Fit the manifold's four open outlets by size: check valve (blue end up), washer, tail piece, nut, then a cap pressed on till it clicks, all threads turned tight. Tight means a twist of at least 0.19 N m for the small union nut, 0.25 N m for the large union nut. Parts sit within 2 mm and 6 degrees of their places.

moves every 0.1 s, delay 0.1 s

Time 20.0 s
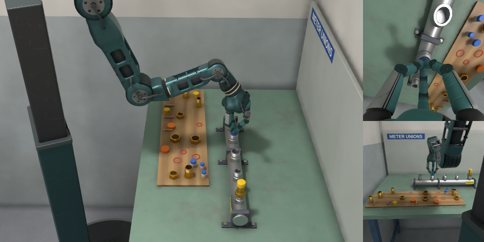C537 R551758579503600500402502522000t500493654i506503652m493504652e469714573

hold
hold
R498515500
R497508500t500508496
R492501497500503503500t500502497i497498498m502499498
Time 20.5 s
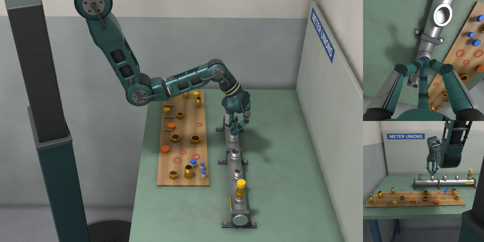C537 R551758579502600500402502522000t500493654i506503652m493504652e469714573

R486495493500506502500t500491499i507504500m493504500
R478496489500511501500t500485499i514508500m487507500
R474500487500516500500t500486500m488507501
R474506487500519500500i509505501
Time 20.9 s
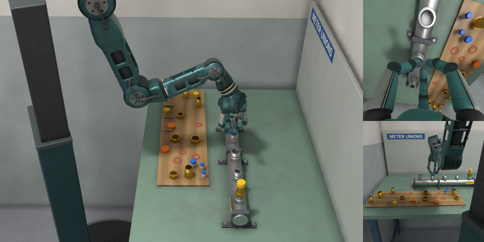C537 R545757576500600500406500533018t500482653i514508652m485509652e466715573

R478509487500519500500t500497500
R481511488500519500500
R481510489499519501500
R480510490499519501500
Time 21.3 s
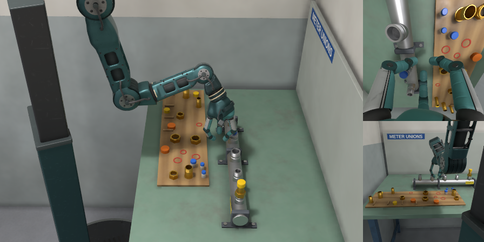C537 R536761571501600501418500558030t500477653i520512653m480512652e457717572

R480510490500519500500
R480510489500519500500
R481510489500519500500
R481511489500519500500
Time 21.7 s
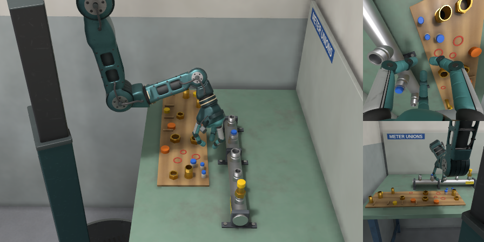C537 R527765567501600500437500578030t500476653i520512653m480512652e452718571

R480512489500518501500
R480512489500516501500
R481511490500514500500
R484509491500510500500
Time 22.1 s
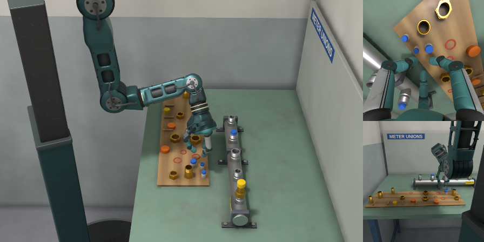C537 R519770562500600500458500591030t500476653i520512653m480512652e447718570

R487508493500505500500
R491506495
R496504498
R499502499
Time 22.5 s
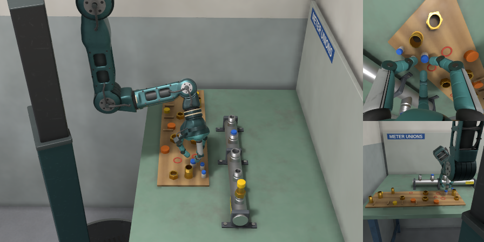C537 R514772559501600500465500594030t500476653i520512653m480512652e442719569

hold
hold
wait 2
R499505501
R499509501500501501500
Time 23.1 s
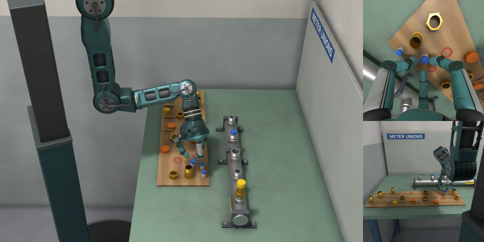C537 R514773559501600500465500594030t500476653i520512653m480512653e442719569

R499513501
R500514501
R499513501
R499508500
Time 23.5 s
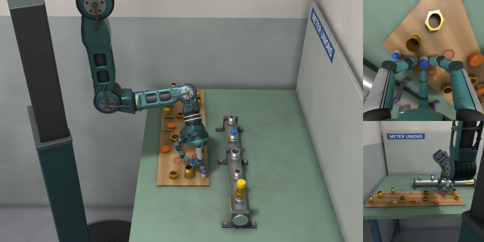C537 R514778560500600500465499594030t500476653i520512653m480512653e442719569

R500504500
hold
hold
Rt500503500i497498500m502499500
Rt500505500i495497500m504497500
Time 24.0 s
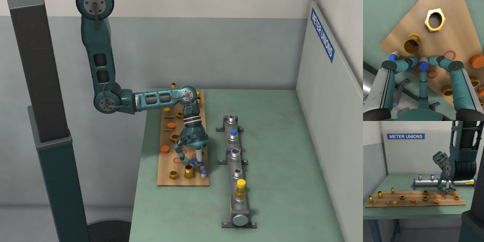C537 R514780560500600500465500594030t500476653i520512653m480512653e442719569

Rt500505500
Rt500505500i495497500m505497500
Rt500505500i495497500m505497500
Rt500501500i499500500m502499500
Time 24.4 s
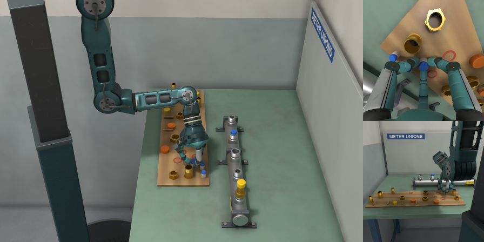C537 R514780560500600500465500594021t500481653i516509653m483510653e442719569

Rt500505497i493496496m506496496
Rt500510495i487492492m512493493
Rt500514493i482490489m516490490
hold
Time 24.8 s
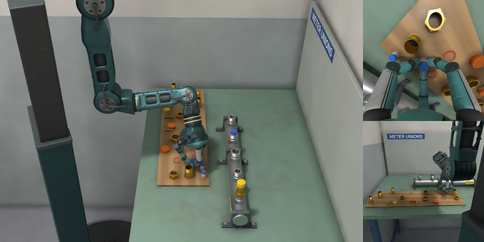C537 R514780560500600500465500594017t500483652i514508653m485509652e442719569

Ri484491490
Ri484491491
hold
R500499500
R500495500
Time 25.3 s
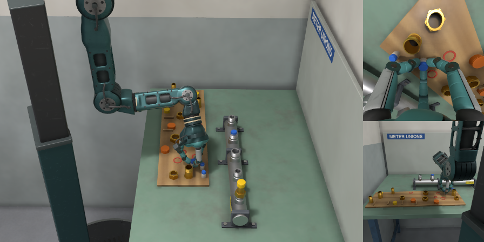C537 R514780560500600500465500594016t500483652i514508652m486508652e442719569

R500489500
R503481499500498499500
R508474498500496500500
R518468497500494500500
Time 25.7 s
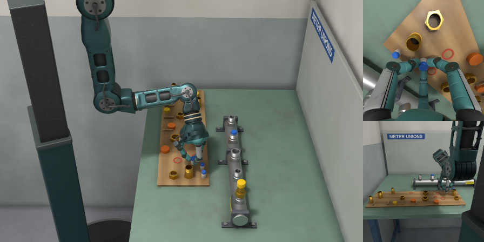C537 R514777560500600500465500594016t500483652i514508652m486508652e442719569

R527465496500492500500
R535467495500490500500
R540471494500489500500
R542476494500489500500
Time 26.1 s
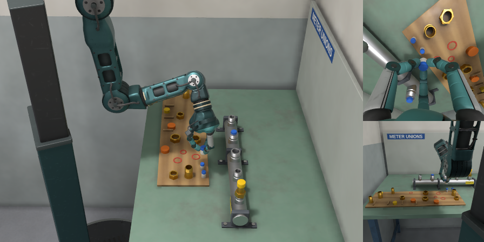C537 R524762558500600500454500589016t500483652i514508652m486508652e452718570

R542480494500490500500
R538486494500492500500
R533492495500494500500
R524497496
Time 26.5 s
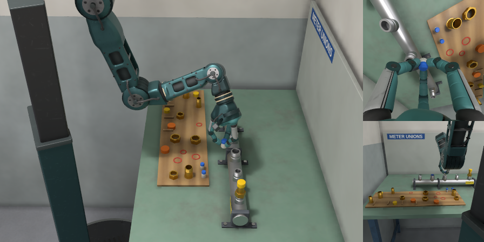C537 R541753556500600501442499582016t500483652i514508652m486508652e468715569

R517500498
R509502499500500499500
R504503500
hold
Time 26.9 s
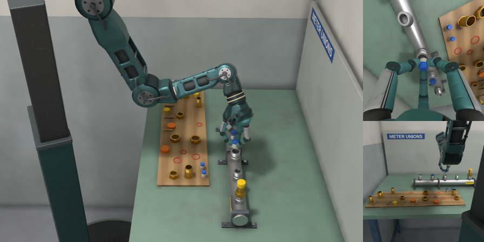C537 R549753554500600501440499580016t500483652i514508652m486508652e475712569

R500500500
hold
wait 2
R500501500
R500504500
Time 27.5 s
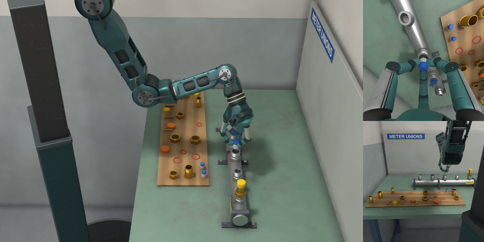C537 R549753554500600501440500580016t500483652i514508652m486508652e475712569

R500506500
R500506500
R501505500
R500505500i485490491m514490491
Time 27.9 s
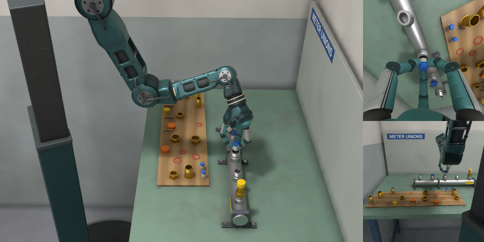C537 R549755554500600501440500580016t500483652i514508652m486508652e474712569

R500506500
R500506500i485490491m514490491
R500506500i485490491m514490492
R500505500i485490491m514490492
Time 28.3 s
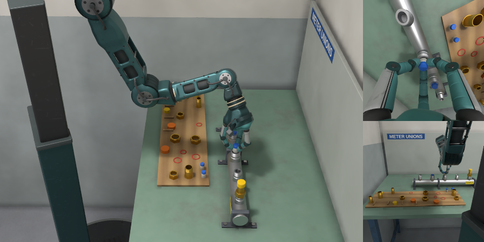C537 R550758554500600501440500580016t500483652i514508652m486508652e474712569

R499506500i485490491m514490492
R499508500i485490491m514490492
R500508500i485490491m514490492
Ri485490492m514490492
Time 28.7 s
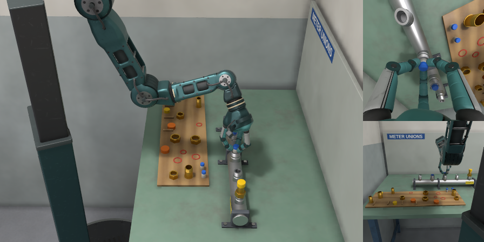C537 R550759554501600500440500580016t500484652i514508652m486508652e474712569

Ri485490492m514490492
Ri485490492m514490492
Ri485490491m514490492
R499503500i485490491m514490492
R499501500i485490491m514490492
R500500500t500507497i492495496m507495496
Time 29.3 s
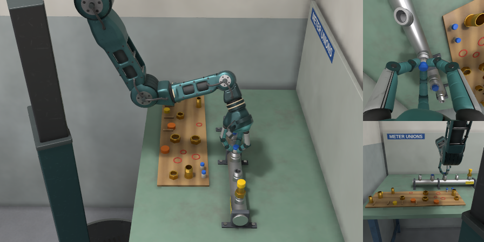C537 R550760554501600500440500580016t500484652i514508652m486508652e474712569

Rt500501500i500500501m501500500
Rt500499500i501500500m499500500
Rt500498500i501501500m499501500
Rt500498499i501501499m499501499
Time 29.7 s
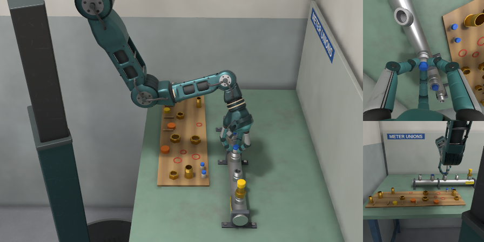C537 R550759554500600500440500580019t500482653i515509653m484509652e474712569

Rt500498499i502501499m498501499
Rm498501500
Rt500499500i502501500
R500497500t500499501
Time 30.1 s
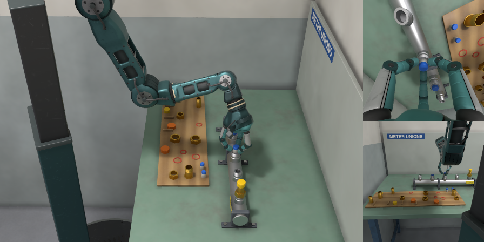C537 R550760554500600501440500580023t500480652i517510652m482510652e474712569

R500492500i502501501
R500488500
R500487500
R501490500
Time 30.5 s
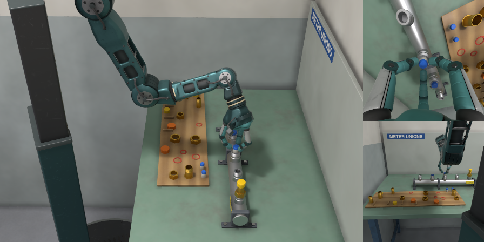C537 R550756554500600501440500580026t500479653i519511653m482510652e474712569

hold
hold
Rt500499500
Rt500505500i495497500m503498501
hold
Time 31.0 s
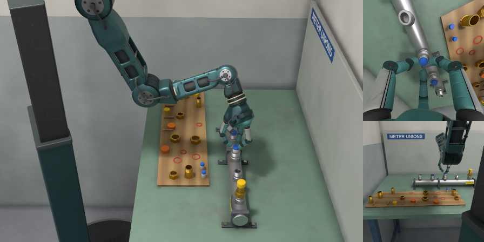C537 R550754554500600501440500580026t500479653i519511653m482510652e475712569

Rt500506500i495497500m504498500
Rt500505500i495497500m505497500
Rt500505500i495497500m505497500
Rt500506500i495497500m505497500
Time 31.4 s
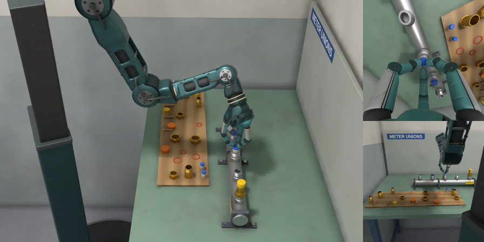C537 R550754554500600501440500580012t500486653i512507653m487508653e475712569

Rt500506500i495497500m505497500
Rt500506500i494497500m505497500
Rt500505499i495497499m505497499
Ri495497497m504498498
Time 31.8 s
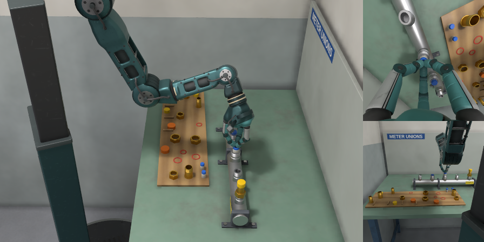C537 R550754554500600501440500580001t500492653i508504654m492505653e475712569

R500502500t500506497i493496496m506496496
R500507500
R499510500m506497497
R499513500t500507497i491495496m508495496
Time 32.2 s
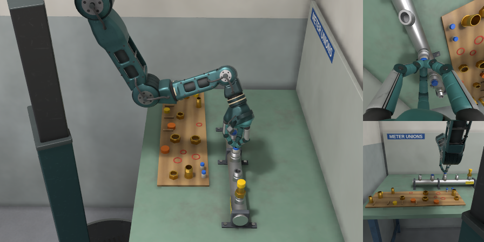C537 R550755554501600500440500580000t500493653i506504653m493504653e475712569

R499516500t500509496i490494495m510494495
R500516500t500509495i489494494m511494494
R499514500t500510495i488493493m512493493
R499512500i489493493m511494493
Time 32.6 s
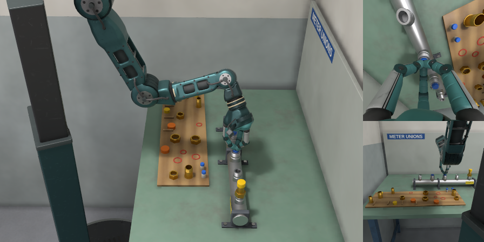C537 R550758554501600500440500580000t500493653i506503653m493504653e474712569

R499512500500500501500t500507496i491495495m508495495
hold
hold
hold
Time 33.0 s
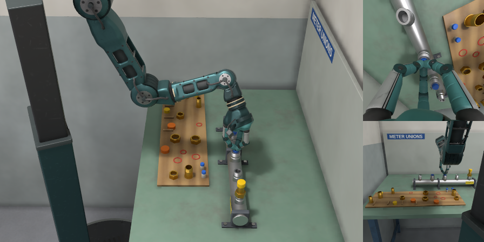C537 R550758554501600500440501580000t500493653i506503652m493504652e474712569

R499505500t500507497i492495496m508496496
R498499500t500502498i496498498m503498498
R492495498500504501500t500494499i505503499m495503499
R484493496500509500500t500488500i511506500m490506500
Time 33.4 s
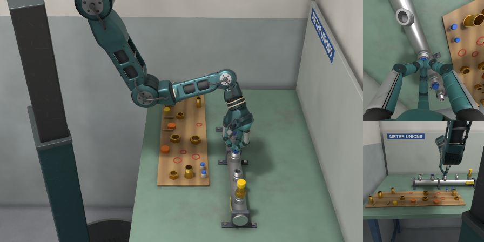C537 R550758554500600500440500580000t500492653i507504653m493504652e474712569

R478496493500515500500t500489500
R476500492500518500500m493504501
R478504493500519500500
R481507494500519501500t500499500
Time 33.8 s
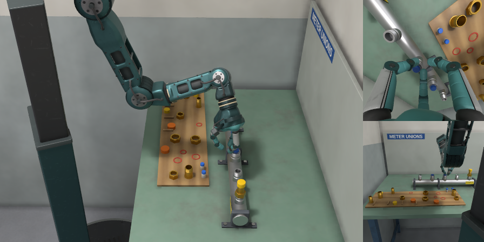C537 R541757551501600501459500591022t500480652i517510653m483510652e470714569

R482509494500520501500
R482509494499520501500
R481509494500520500500
R481510494500519500500
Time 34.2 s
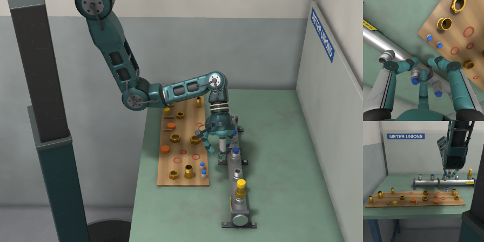C537 R533760549500600500486500599023t500480652i517510653m482510653e466715569

R483512495500519501500
R484514495500519501500
R486515495500518500500
R487516496500515500500
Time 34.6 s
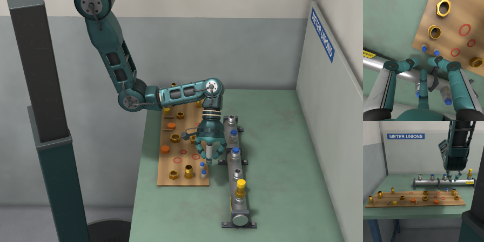C537 R526765547500600500514500599023t500480652i517510653m482510653e464716568

R490515497500511500500
R493514498500507501500
R497510499
R500507500500501500500
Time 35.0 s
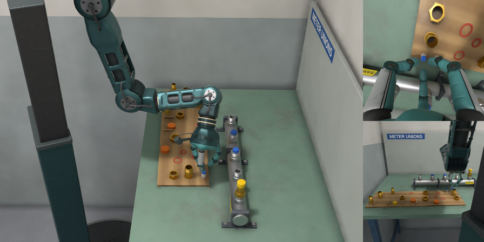C537 R522771545500600500528500596023t500480652i517510653m482510653e462716568

hold
hold
R499500500
hold
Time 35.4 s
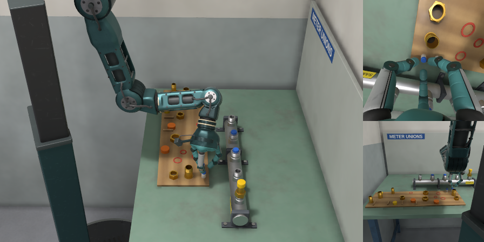C537 R523773545500600500529500596023t500480652i517510653m482510653e462716568

hold
hold
R500504500
R500509500
R500513501
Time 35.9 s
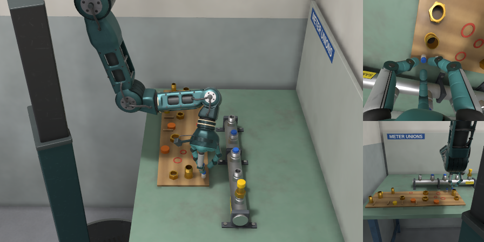C537 R522773545500600500528500596023t500480652i517510653m482510653e461716568

R500514501
R500512500
R500508500
R500504500
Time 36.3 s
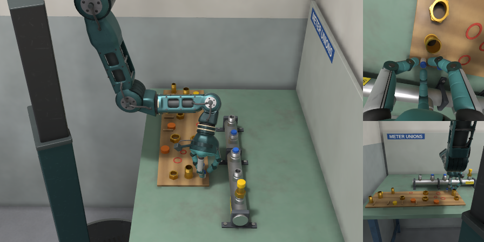C537 R522779546500600500528500596023t500480652i517510653m482510653e462716568

hold
hold
Rt500503500i497498500m503499500
Rt500505500i495497500m504497500
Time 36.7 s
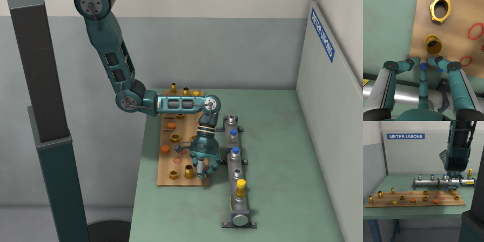C537 R522780546500600500528500596023t500480652i517510653m482510653e462716568

Rm505497500
Rt500505500i495497500m505497500
Rt500505500i495497500m505497500
Rt500501500i498499499m502499499
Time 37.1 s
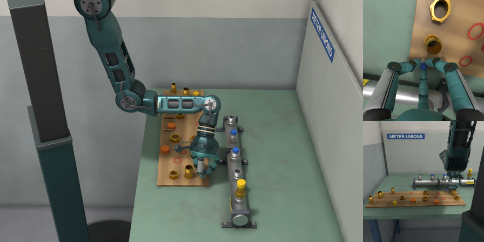C537 R522780546500600500528500596012t500485653i512507653m487507653e462716568

Rt500505497i492496495m508496495
Rt500510494i486492491m514492491
Rt500513493i483490489m517490489
Rt500512494m516491490
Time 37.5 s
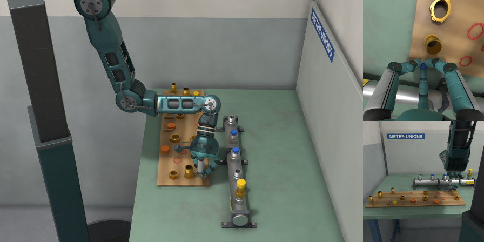C537 R522780546500600500528500596010t500486652i511506652m488507652e462716568

hold
Ri484491490
hold
R500499500
R500494500
R500488500500499500500
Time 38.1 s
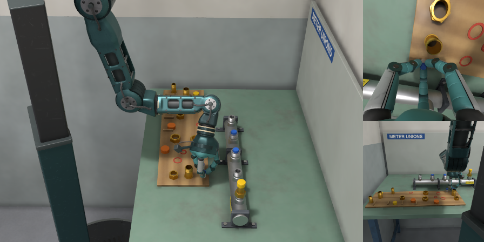C537 R522779546500600500528500596009t500487652i511506652m488507652e462716568

R502481498500495500500
R506475496500491500500
R510472494500487500500
R514472491500483500500
